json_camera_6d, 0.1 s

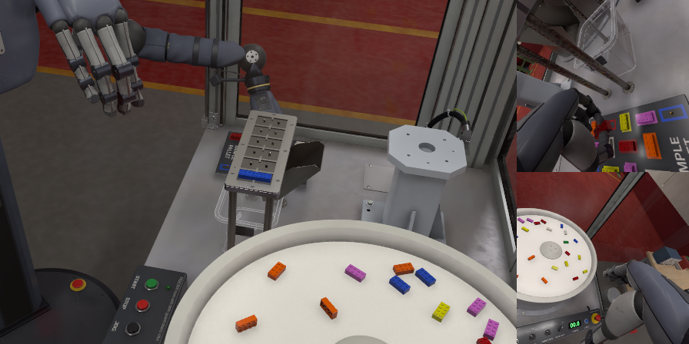R -172 -106 666, -6 78 62, 68 49 -55, 96, tips 15 -12 123, 21 106 124, 4 106 125, -13 107 122, -28 104 102. L 15 -70 1558, 10 75 65, -25 -62 75, 4, tips 17 -33 106, 18 -59 108, 6 -45 63, -10 -43 56, -22 -42 51. Base. Camera 1721, 6 -78 -62
{"right": {"position": [-0.172, -0.106, 0.666], "rotation": [0.733, -0.391, 0.556, 0.678, 0.488, -0.550], "gripper": 0.096, "thumb": [0.015, -0.012, 0.123], "index": [0.021, 0.106, 0.124], "middle": [0.004, 0.106, 0.125], "ring": [-0.013, 0.107, 0.122], "little": [-0.028, 0.104, 0.102]}, "left": {"position": [0.015, -0.070, 1.558], "rotation": [-0.963, 0.238, -0.124, -0.249, -0.615, 0.748], "gripper": 0.004, "thumb": [0.017, -0.033, 0.106], "index": [0.018, -0.059, 0.108], "middle": [0.006, -0.045, 0.063], "ring": [-0.010, -0.043, 0.056], "little": [-0.022, -0.042, 0.051]}, "base": [0.000, 0.000, 0.000]}

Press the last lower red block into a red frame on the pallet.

{"right": {"position": [-0.172, -0.106, 0.666], "rotation": [0.733, -0.391, 0.556, 0.678, 0.488, -0.550], "gripper": 0.096, "thumb": [0.015, -0.012, 0.123], "index": [0.021, 0.106, 0.124], "middle": [0.004, 0.106, 0.125], "ring": [-0.013, 0.107, 0.122], "little": [-0.028, 0.104, 0.102]}, "left": {"position": [0.037, -0.061, 1.546], "rotation": [-0.990, 0.141, -0.007, -0.094, -0.621, 0.778], "gripper": 0.000, "thumb": [0.017, -0.041, 0.103], "index": [0.020, -0.049, 0.102], "middle": [0.006, -0.045, 0.063], "ring": [-0.010, -0.043, 0.056], "little": [-0.021, -0.041, 0.052]}, "base": [0.000, 0.000, 0.000]}
